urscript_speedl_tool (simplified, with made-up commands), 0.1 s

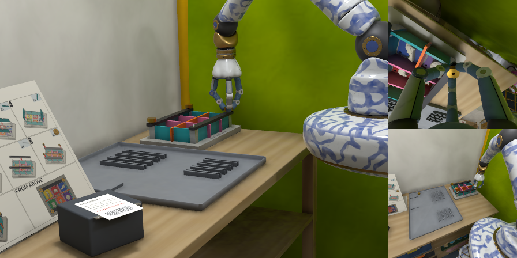R 89 404 1951, 0 100 -2, 90 -1 -43, 20, tips 0 -15 146, 15 8 146, -20 11 146. Base. Camera 1286, -1 24 97, 100 4 0

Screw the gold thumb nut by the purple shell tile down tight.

speedl(in_tool([0.000, 0.000, 0.000, 0.00, 0.00, 0.00]), a=5)
rq_move(243)
set_thumb([-0.010, -0.039, 0.020])
set_index([0.069, -0.009, 0.029])
set_middle([-0.030, 0.040, 0.020])
set_base([0.000, 0.000, 0.00])
